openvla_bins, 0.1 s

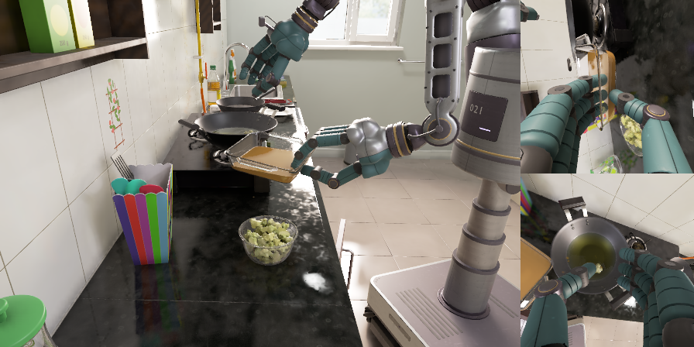R -15 -305 1246, -60 67 44, -20 -66 73, 49, tips 0 -40 232, 37 38 235, 0 38 235, -37 37 235. L 130 -29 1030, -83 21 52, 37 90 23, 4, tips 0 19 230, 37 -14 236, 0 -14 235, -37 -13 235. Camera 579, 1 -91 -40

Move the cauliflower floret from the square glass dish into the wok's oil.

140 121 134 128 128 128 62 128 128 128 128 128 128 128 128 128 128 128 128 128 130 133 128 117 123 0 128 128 128 128 128 128 128 128 128 128 128 128
